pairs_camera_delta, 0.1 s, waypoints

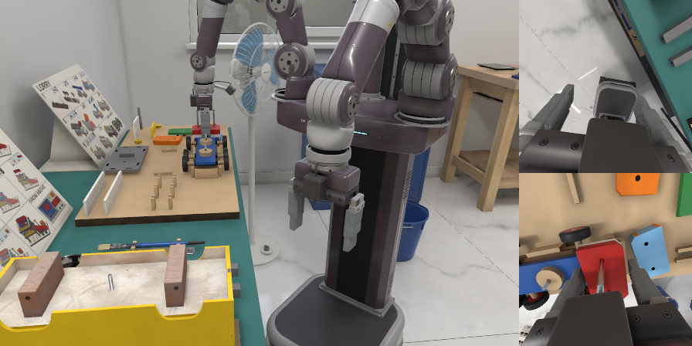R -180 -150 1335, -1 92 40, -11 -39 91, 68. L 107 99 677, -1 92 40, -79 -25 57, 94. Base. Camera 483, 1 -92 -40

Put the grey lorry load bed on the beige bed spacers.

R: position x=+0 y=-22 z=-10 rotation rx=-0.3 ry=-0.4 rz=+0.1 | L: position x=+0 y=+0 z=+0 rotation rx=+0.0 ry=+0.0 rz=+0.1 | base forward=+0 left=+0 turn_left=+0.0
